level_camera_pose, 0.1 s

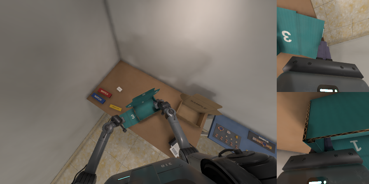R 174 946 253, -21 89 41, -88 1 -47, 14. L -164 934 51, -1 100 -1, -88 -1 -48, 0. Base. Camera 969, 0 93 36, 100 0 0
R544736313479589541412501453014 L459734263499600499412499452000 B500500500

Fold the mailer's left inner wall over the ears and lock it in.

R543738312478588541412500452012 L462728264500600500412500452000
